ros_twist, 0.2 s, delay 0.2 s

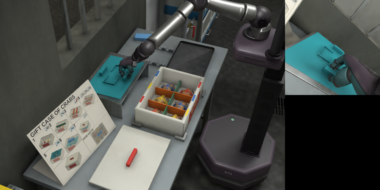R 650 420 149, 0 0 -100, 100 0 0, 9, tips 15 35 124, 24 59 126, 6 59 126, -10 40 61, -21 39 55. Base. Camera -12 1779 1429, 28 -67 -69, -92 -39 0

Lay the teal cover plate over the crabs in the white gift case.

twist: {linear: {x: -0.156, y: -0.004, z: 0.100}, angular: {x: -0.04, y: 0.00, z: 0.00}}
gripper: {position: 0.000}
thumb: {thumb_x: 0.000, thumb_y: 0.000, thumb_z: 0.000}
index: {index_x: 0.000, index_y: 0.000, index_z: 0.000}
middle: {middle_x: 0.000, middle_y: 0.000, middle_z: 0.000}
ring: {ring_x: 0.000, ring_y: 0.000, ring_z: 0.000}
little: {little_x: 0.000, little_y: 0.000, little_z: 0.000}
cmd_vel: {linear: {x: 0.000, y: 0.000}, angular: {z: 0.00}}
